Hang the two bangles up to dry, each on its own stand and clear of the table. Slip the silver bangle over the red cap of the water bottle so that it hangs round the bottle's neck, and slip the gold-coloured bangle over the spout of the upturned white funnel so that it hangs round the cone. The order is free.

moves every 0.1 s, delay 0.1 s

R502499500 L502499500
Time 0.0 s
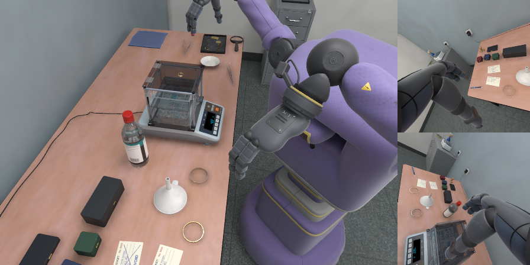C547 R506585446500600499418499443083t517489604i526592607m507592607e542585519 L528597327499600500582501557083t517511604i526408607m507408607e606581300

L502498500
Re499498500 L502495500e495505500
R501499500e499496501 L502490500e493506501
Re499494503 L502488500e494502502
R502500499e499494503 L502486501e496499503
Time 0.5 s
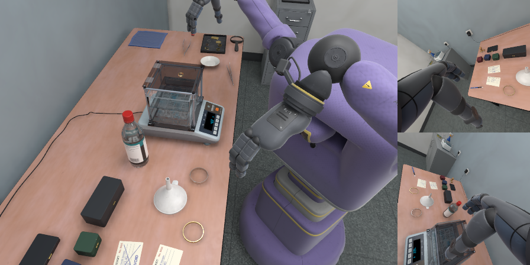C547 R506585446500600499418499443083t517489604i526592607m507592607e542584519 L528595327499600500582501557083t517511604i526408607m507408607e605582300

Re499493504 L502484501500500501500e496496504
Re498493504 L502482499e497494504
Re498492505 L502479499e497491506
Re498492505 L502480500e497490507
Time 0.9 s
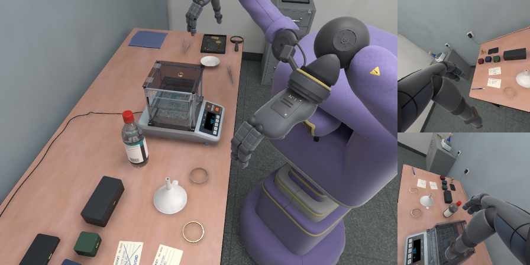C547 R506585445500600499418499443083t517489604i526592607m507592607e542582521 L528588327499600500582501557083t517511604i526408607m507408607e603580302

R502499500e499492504 L501480500e498489507
Re499493504 L501480499e497490507
Re498493503 L501480500e497489507
Re498493503 L502480500e498488507
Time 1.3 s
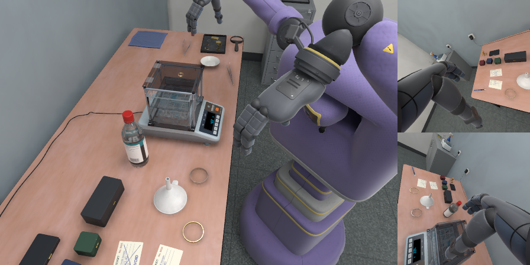C547 R506586446500600499418500443083t517489604i526592607m507592607e541579523 L528580327499600500582501557083t517511604i526408607m507408607e602575304

R503498500e498495503 L502483499e498491506
Re498496502 L501485499e497493506
Re499496502 L501488500e496496506
Re499497501 L501490499e495498505
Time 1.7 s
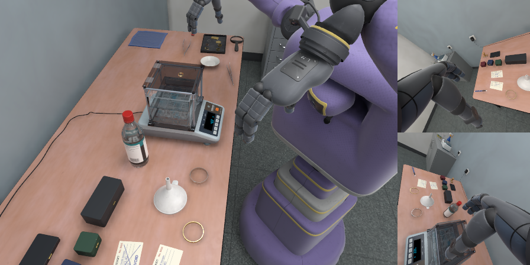C547 R507585446500600500418500443083t517489604i526592607m507592607e540577524 L528572327499600500582501557083t517511604i526408607m507408607e601571307

L502493499e495501504
Le496504504
hold
L502498500500500500500
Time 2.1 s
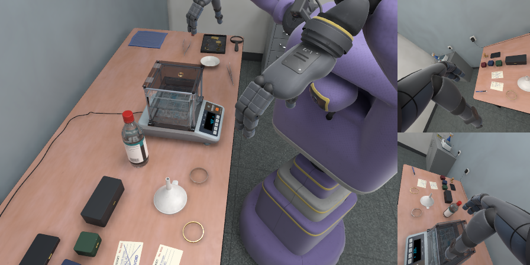C547 R506586445500600500418500443083t517489604i526592607m507592607e540577525 L528570327499600500582501557083t517511604i526408607m507408607e600571308

hold
hold
R500505502
R497514503
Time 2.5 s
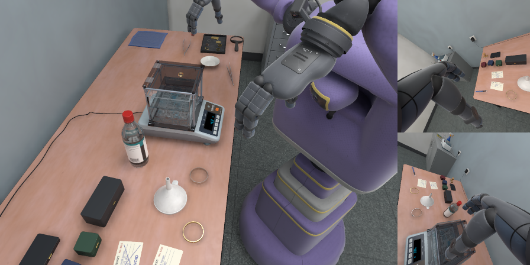C547 R506586445500600500418500443083t517489604i526592607m507592607e540577525 L528570327499600500582501557083t517511604i526408607m507408607e600571309

R494527504500499500500
R493537503
R493545499500498501500
R495548494 L502498499
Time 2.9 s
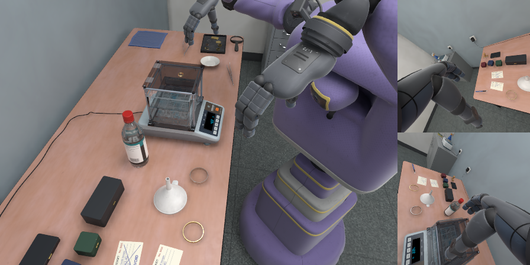C547 R503597447500600499418500442083t517489604i526592607m507592607e534597521 L528570327499600500582501557083t517511604i526408607m507408607e600571309

R499548486500498500500
R502545478500498500500
R503541470500498500500e497512492
R505537464500498500500e490512486
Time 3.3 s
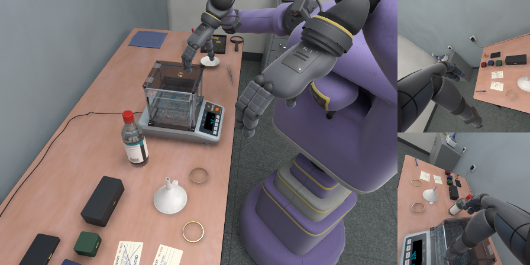C547 R501619441500600499420500440083t517489604i526592607m507592607e536616517 L528570327499600500582501557083t517511604i526408607m507408607e600571309

R506532459500497501500e485518474
R506528457500497501500e484527463
R507526454500497500500
R507524453500497500500
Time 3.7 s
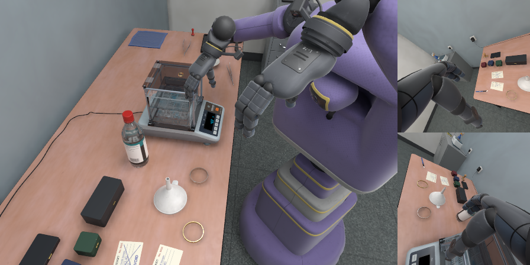C547 R503634424499600500422499437083t517489604i526592607m507592607e530624506 L528570327499600500582501557083t517511604i526408607m507408607e600571309

R506522452499497500500
R505521452499497500500
R503520451
R502520451500498501500
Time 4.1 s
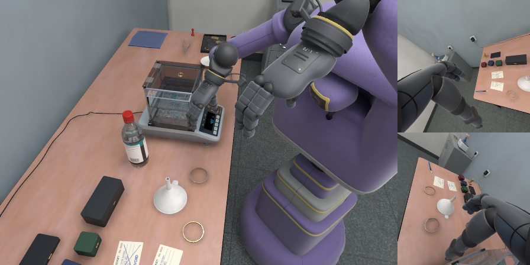C547 R504645403500600500425500434083t517489604i526592607m507592607e526636486 L528570327499600500582501557083t517511604i526408607m507408607e600571309

R501520452500497501500
R500520452500497500500
R499520452500498500500
R498521452499498500500
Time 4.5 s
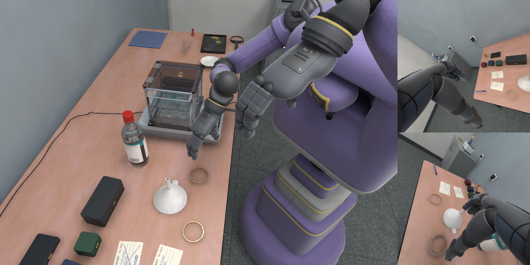C547 R504653384499600500427500431083t517489604i526592607m507592607e527641466 L528570327499600500582501557083t517511604i526408607m507408607e600571309

R497521453499498500500
R496523454500498501500
R495524454499498501500
R494526456499499500500
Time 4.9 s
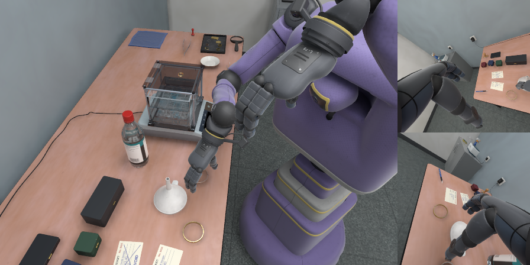C547 R503663362500600500430500429083t517489604i526592607m507592607e529643448 L528570327499600500582501557083t517511604i526408607m507408607e600571309

R493529460
R492530464
R494528474499499500500
R496523485
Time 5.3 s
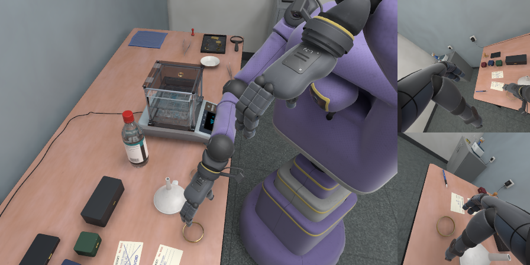C547 R499678341500600500431500428083t517489604i526592607m507592607e534640431 L528570327499600500582501557083t517511604i526408607m507408607e600571309

R498516494
R500508498
hold
L501499501
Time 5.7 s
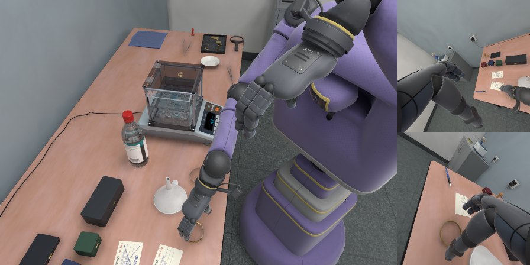C547 R498686336500600500431499427083t517489604i526592607m507592607e537639426 L528570327499600500582501557083t517511604i526408607m507408607e600571309

R500499501
hold
R501498501
hold
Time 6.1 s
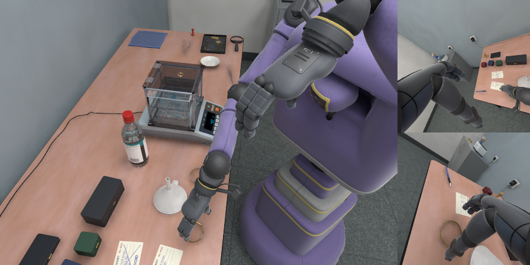C547 R498686337500600499431499428083t517489604i526592607m507592607e537639426 L528570327499600500582501557083t517511604i526408607m507408607e600571309

R500499502
R499504503t500504501i500497500m500498500
R497511504t500503501m500497500
R497520503501501500500t500503501m500499500
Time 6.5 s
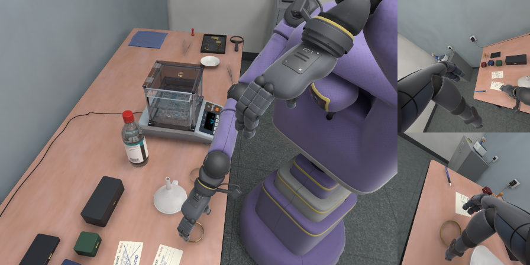C547 R497687337500600499431499428083t517490605i526591607m507591607e537640426 L528570327499600500582501557083t517511604i526408607m507408607e600571309

R499525502t500500501m500499500
R501522501
R502515501
R502509501t500499500
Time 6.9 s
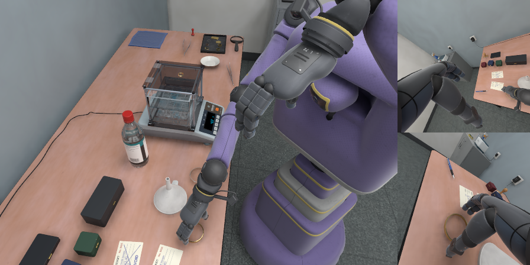C547 R496697338500600500430500428081t517493605i526589607m507589607e540640424 L528570327499600500582501557083t517511604i526408607m507408607e600571309

R501506501
R500503501
hold
R501498501
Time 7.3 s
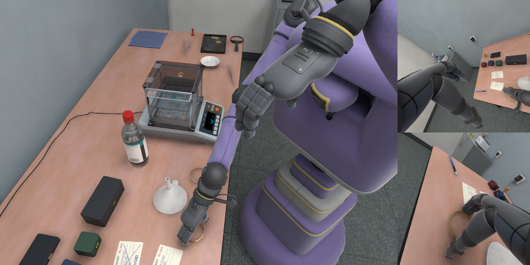C547 R496701338500600500430500428082t517491605i526589607m507589607e541640423 L528570327499600500582501557083t517511604i526408607m507408607e600571309

hold
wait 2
R502497502
hold
hold
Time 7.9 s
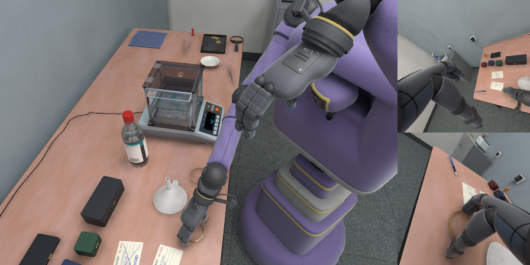C547 R496700338500600500430500428082t517492605i526589607m507589607e541640423 L528570327499600500582501557083t517511604i526408607m507408607e600571309

hold
hold
R501499501
R501500501
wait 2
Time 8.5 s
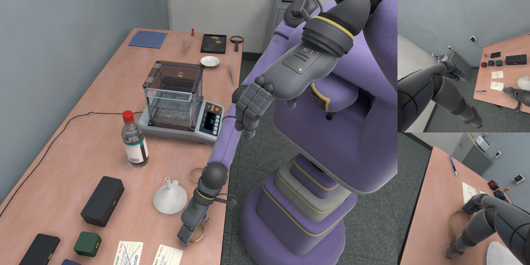C547 R496701338500600500430500428082t517492605i526589607m507589607e541641423 L528570327499600500582501557083t517511604i526408607m507408607e600571309

hold
Rt500512501i500488500m500488500
hold
Rt500511500i500488500m500488500
Rt500500499i500499500m500499500
